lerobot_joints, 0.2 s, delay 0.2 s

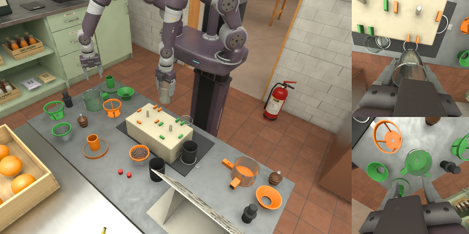R joints 27 48 20 80 -1 32 -92, 459 -398 194, -1 0 -100, 90 -43 -1, 62. L joints -40 24 34 113 -2 9 44, 289 -5 215, 1 0 -100, 5 -100 0, 72. Torso joints 856. Base. Camera 964 641 903, -56 -47 -68, -67 74 4
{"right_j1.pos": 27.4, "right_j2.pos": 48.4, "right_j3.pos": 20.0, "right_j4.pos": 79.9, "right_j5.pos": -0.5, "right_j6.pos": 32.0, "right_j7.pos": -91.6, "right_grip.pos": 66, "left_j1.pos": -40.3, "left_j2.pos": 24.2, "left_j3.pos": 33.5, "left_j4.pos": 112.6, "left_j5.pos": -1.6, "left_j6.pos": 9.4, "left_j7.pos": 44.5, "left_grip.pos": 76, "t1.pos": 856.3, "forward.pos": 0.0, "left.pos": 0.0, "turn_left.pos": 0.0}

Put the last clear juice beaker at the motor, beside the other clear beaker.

{"right_j1.pos": 27.4, "right_j2.pos": 48.3, "right_j3.pos": 20.1, "right_j4.pos": 80.0, "right_j5.pos": -0.5, "right_j6.pos": 32.0, "right_j7.pos": -91.6, "right_grip.pos": 66, "left_j1.pos": -41.3, "left_j2.pos": 39.0, "left_j3.pos": 38.9, "left_j4.pos": 101.8, "left_j5.pos": -0.9, "left_j6.pos": -0.2, "left_j7.pos": 45.1, "left_grip.pos": 66, "t1.pos": 856.3, "forward.pos": -0.1, "left.pos": 0.1, "turn_left.pos": 0.0}
